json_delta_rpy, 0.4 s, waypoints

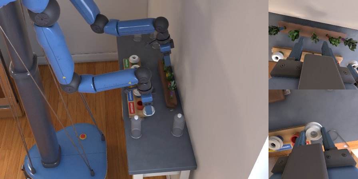R 477 -231 948, 14 -1 -99, 0 -100 1, 46. L 603 24 1031, 20 0 -98, 0 -100 0, 54. Base. Camera 309 -1296 2147, 7 71 -71, 100 -9 0

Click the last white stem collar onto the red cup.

{"right": {"position": {"x": -28.2, "y": 65.3, "z": 2.3}, "rotation": {"roll": 0.4, "pitch": -1.5, "yaw": 0.0}, "grip": 0.41}, "left": {"position": {"x": 8.8, "y": -4.7, "z": 0.2}, "rotation": {"roll": -0.1, "pitch": -0.2, "yaw": 0.0}}, "base": {"forward": 0.1, "left": 0.1, "turn_left": 0.0}}
